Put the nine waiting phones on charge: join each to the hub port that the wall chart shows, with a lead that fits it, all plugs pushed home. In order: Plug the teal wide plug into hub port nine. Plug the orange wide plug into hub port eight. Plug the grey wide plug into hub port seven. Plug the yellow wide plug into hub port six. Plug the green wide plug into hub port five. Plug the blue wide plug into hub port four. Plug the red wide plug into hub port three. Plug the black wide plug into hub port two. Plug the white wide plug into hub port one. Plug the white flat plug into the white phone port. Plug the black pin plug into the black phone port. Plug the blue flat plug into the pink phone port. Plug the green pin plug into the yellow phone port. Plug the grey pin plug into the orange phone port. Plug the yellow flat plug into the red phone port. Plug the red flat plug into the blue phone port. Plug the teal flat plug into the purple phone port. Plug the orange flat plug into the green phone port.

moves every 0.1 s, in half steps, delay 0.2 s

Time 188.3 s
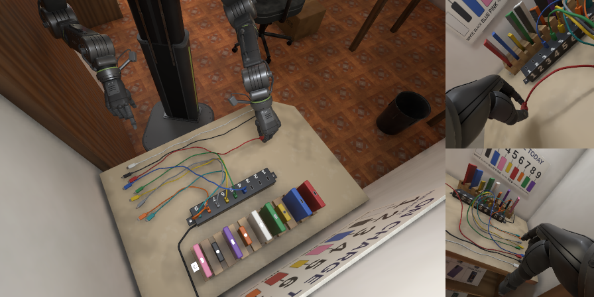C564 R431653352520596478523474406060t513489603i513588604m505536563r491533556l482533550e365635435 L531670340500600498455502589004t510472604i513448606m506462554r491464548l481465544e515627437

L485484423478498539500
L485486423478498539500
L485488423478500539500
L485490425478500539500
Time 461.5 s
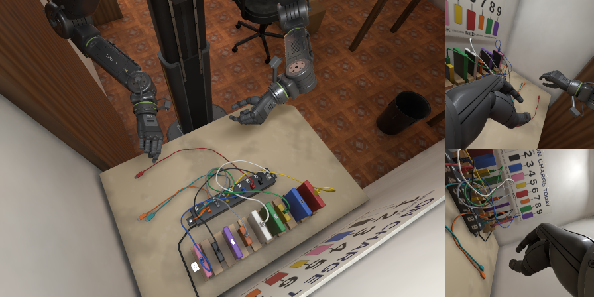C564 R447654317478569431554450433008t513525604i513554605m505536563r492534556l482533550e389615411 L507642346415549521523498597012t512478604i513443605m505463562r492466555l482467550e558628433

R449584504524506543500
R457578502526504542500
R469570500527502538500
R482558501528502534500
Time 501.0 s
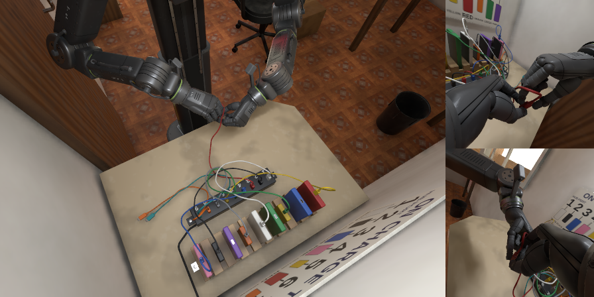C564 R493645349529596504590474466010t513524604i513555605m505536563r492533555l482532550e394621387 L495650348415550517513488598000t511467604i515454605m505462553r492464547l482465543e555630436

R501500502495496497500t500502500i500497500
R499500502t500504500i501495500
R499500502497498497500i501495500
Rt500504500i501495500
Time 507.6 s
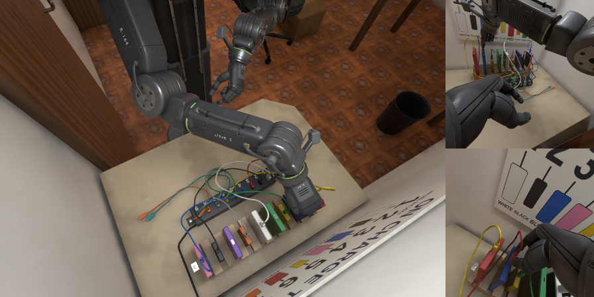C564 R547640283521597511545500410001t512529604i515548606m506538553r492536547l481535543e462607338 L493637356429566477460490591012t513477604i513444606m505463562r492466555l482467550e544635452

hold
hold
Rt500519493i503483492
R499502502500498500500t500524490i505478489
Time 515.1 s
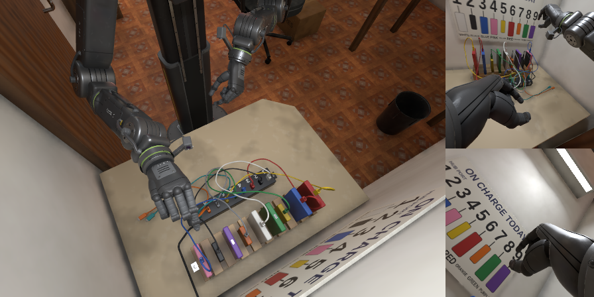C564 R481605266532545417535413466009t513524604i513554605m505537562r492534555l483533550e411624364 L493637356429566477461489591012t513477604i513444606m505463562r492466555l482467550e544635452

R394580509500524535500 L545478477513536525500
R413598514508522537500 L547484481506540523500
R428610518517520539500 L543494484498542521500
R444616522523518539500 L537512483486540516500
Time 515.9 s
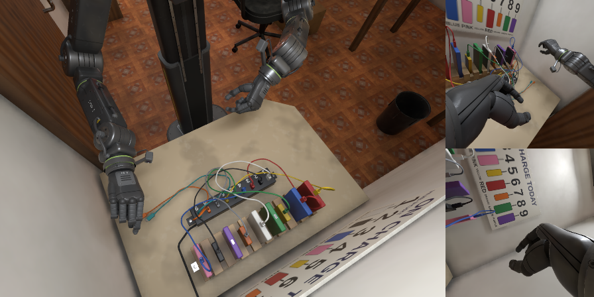C564 R449633269493554416558434452009t513524604i513554605m505537562r492534555l483533550e400624381 L504636350415551510501484599012t513477604i513444606m505463562r492466555l482467550e563627439

R479614520529514538500 L516546489462524498500
R480612518531512537500 L510530493473516499500
R480610518531510537500
R484604517531508537500
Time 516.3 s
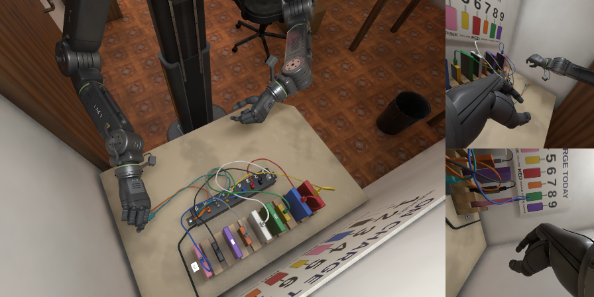C564 R444654272473564428565457438009t513524604i513554605m505537562r492534555l483533550e399623380 L508644347416552513518504598012t513477604i513444606m505463562r492466555l482467550e562627437

R485596514529508536500
R493580510526506532500 L501500504499500498500
R496564507525504528500
R500538506517502518500
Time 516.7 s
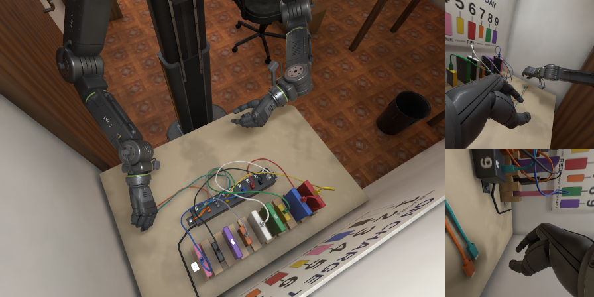C564 R440672275455567441568483429009t513524604i513554605m505537562r492534555l483533550e402623375 L508646346416553513522511597012t513477604i513444606m505463562r492466555l482467550e561627437

R499518504
hold
hold
hold
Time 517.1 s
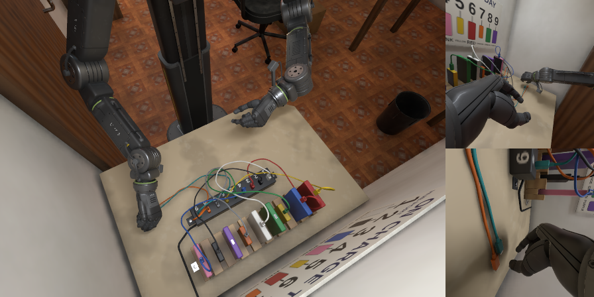C564 R439681276445567450568500426009t513524604i513554605m505537562r492534555l483533550e405624371 L508646346416553513522511597012t513477604i513444606m505463562r492466555l482467550e561627437

hold
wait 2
R502498501
hold
hold
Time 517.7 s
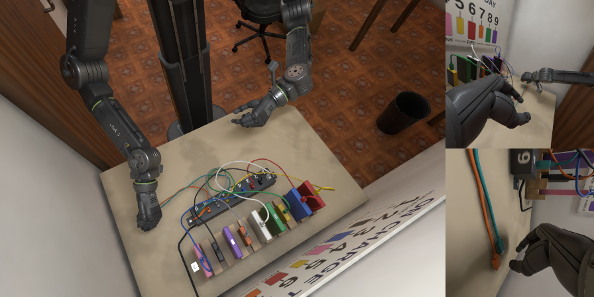C564 R439681276445567450568500426009t513524604i513554605m505537562r492534555l483533550e405624370 L508646346416553513522511597012t513477604i513444606m505463562r492466555l482467550e561627437

hold
R501508504
R501518504
R501522504
R501520504
R499512513
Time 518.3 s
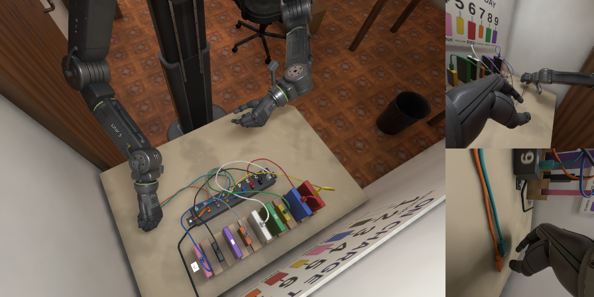C564 R439683276445567450568500426009t513524604i513554605m505537562r492534555l483533550e406624370 L508646346416553513522511597012t513477604i513444606m505463562r492466555l482467550e561627437

R498506521
R504500528
R512498528
R520498528
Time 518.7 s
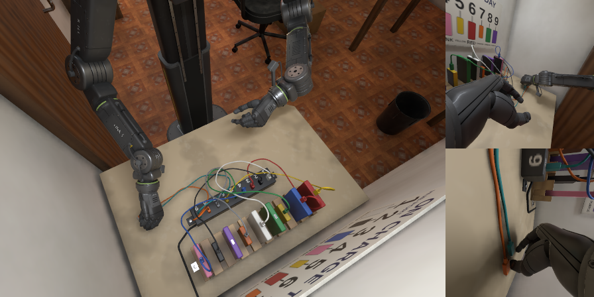C564 R439685278445567450568500426009t513524604i513554605m505537562r492534555l483533550e407625372 L508646346416553513522510597012t513477604i513444606m505463562r492466555l482467550e561627437

R523498525
R523498525 L501498502
R521498523
R515498517
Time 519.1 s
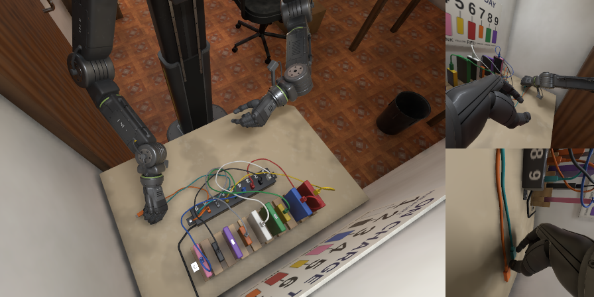C564 R442685282446567450568500426009t513524604i513554605m505537562r492534555l483533550e407626375 L508646346416553513522511597012t513477604i513444606m505463562r492466555l482467550e561627437

hold
hold
hold
hold
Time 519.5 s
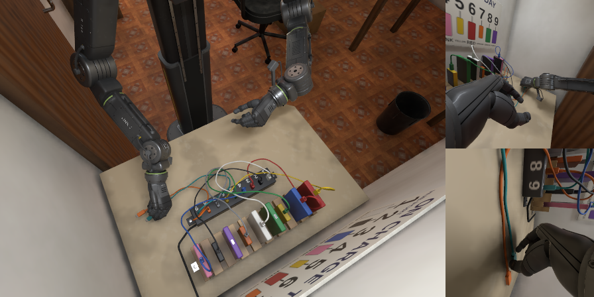C564 R445685284446567450568500426009t513524604i513554605m505537562r492534555l483533550e408627376 L508646346416553513522511597012t513477604i513444606m505463562r492466555l482467550e561627437

R499502502
R498506501
R498510501
R498516501e505502495
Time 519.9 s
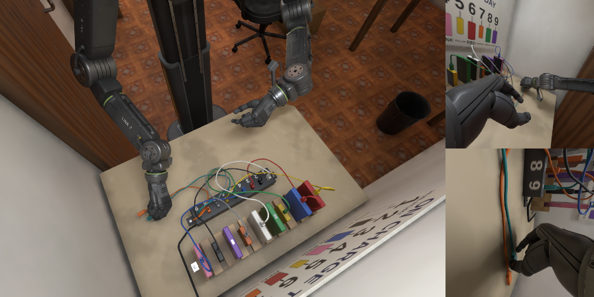C564 R445685284446567450568500426009t513524604i513554605m505537562r492534555l483533550e408627376 L508646346416553513522511597012t513477604i513444606m505463562r492466555l482467550e561627437

R498522501501500502500e507502494
R498526501t501502500i500498500
Rt501505500i500497500
R496526501
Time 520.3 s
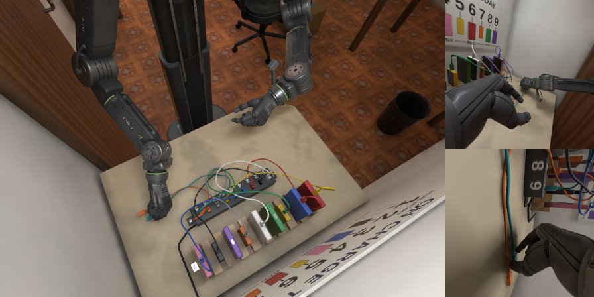C564 R445686284445566449568499426009t511524604i513554605m505537562r492534555l483533550e409628376 L509646347416553513522511597012t513477604i513444606m505463562r492466555l482467550e561627437

Rt502505500i501496500
Rt502505500
Ri501496500
Rt502505500i501495500
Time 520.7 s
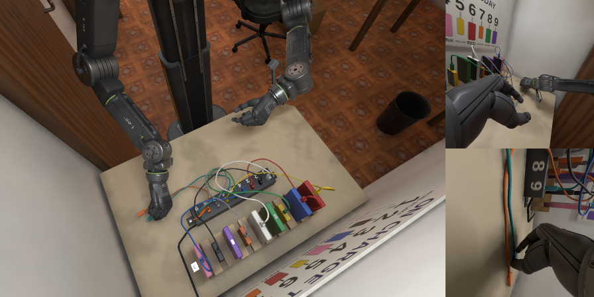C564 R445686284445565448568498426005t511528604i513553605m505537562r492534555l483533550e409628376 L509646347416553513522511597012t513477604i513444606m505463562r492466555l482467550e561627437

Rt502505500
Rt501501500i500497500
Rt502509497i502491497m500500499
Rt503516494i503484494m500500497r500500497l500500498
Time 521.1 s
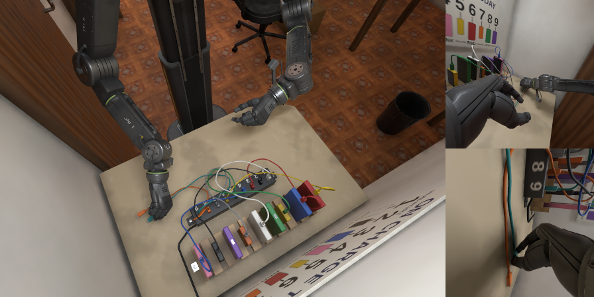C564 R445686284445565448568498426002t511530605i513552606m505537562r492534555l483533550e409628376 L509646347416553513522511597012t513477604i513444606m505463562r492466555l482467550e561627437

Rt504521491i504479491
Rm500500497l500500498
Ri504479491m500500497r500500498l500500498
Rr500500498
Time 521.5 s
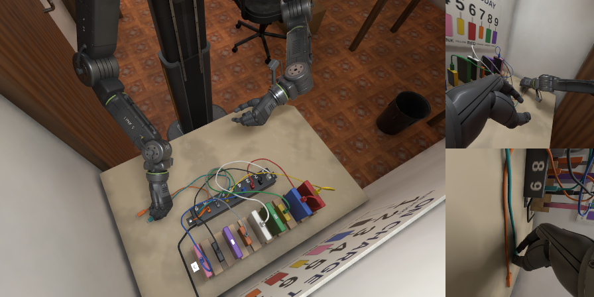C564 R445686284445565448568498426000t512533604i513552605m505537560r492534553l482533548e409628376 L509646347416553513522511597012t513477604i513444606m505463562r492466555l482467550e561627437

R494516502506500500500m500500497r500500498l501500498
R494506502
R494498502m500500498r500500498l500500498
R496490501m500500498r500500498
R497478503
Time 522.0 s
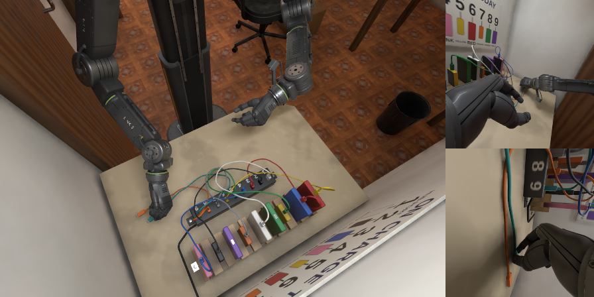C564 R445686284445566448568498426000t512534604i513552605m505537556r492534550l483533546e409628376 L509646347416553513522511597012t513477604i513444606m505463562r492466555l482467550e561627437

R497466503m500500498r500501498l500501499
R499470504t502513495i502485495m500501498l500501499
Rt502508497i501490497l500501499
Rr499501499l500501499
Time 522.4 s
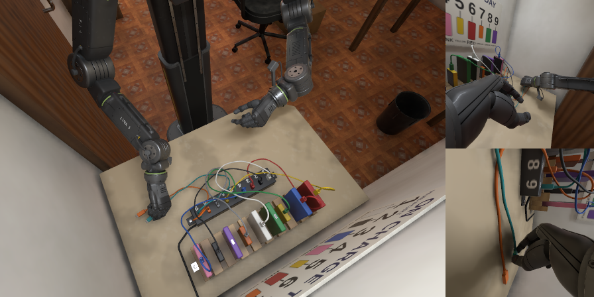C564 R445683284445567450568500426000t512533604i514552605m505537554r492534548l482534544e406627376 L508646346416553513522510597012t513477604i513444606m505463562r492466555l482467550e562627437

hold
Rt501509497r500501500
hold
R499482504501498498500
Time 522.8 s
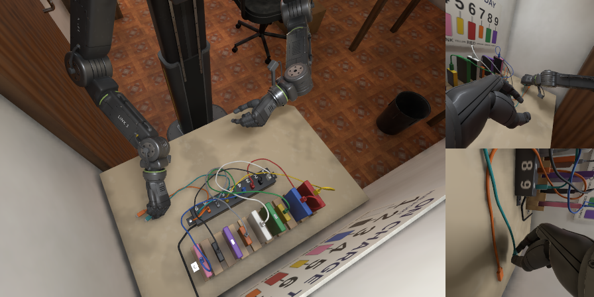C564 R445681284445567450568500426000t513532604i514552605m505538552r491535547l482535543e405626375 L508646346416553513522510597012t513477604i513444606m505463562r492466555l482467550e562627437

R497456505507496496500
R497446505509496493500
R499460504t502510497i501489497
Rt502512496i501487496
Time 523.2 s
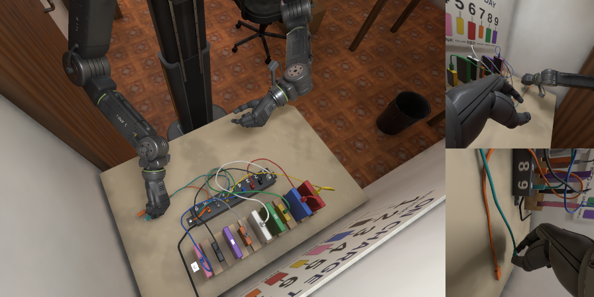C564 R444679284446568450568500427000t512532604i514552605m505538552r492536547l482535543e404625375 L508646346416553513522511597012t513477604i513444606m505463562r492466555l482467550e562627437

Rt502510497i501489497
Ri502491497
hold
hold
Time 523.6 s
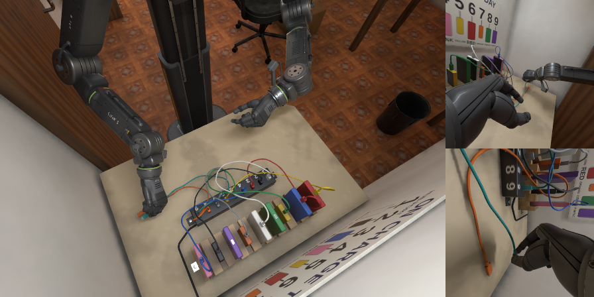C564 R444674284448571452569501428000t512532604i513552606m505538552r492536547l482535543e400622374 L508646346416553513522510597012t513477604i513444606m505463562r492466555l482467550e562627437

Ri501490497e518516520
Re538532541
Re557544557
Rt501511496i501488496e569546560
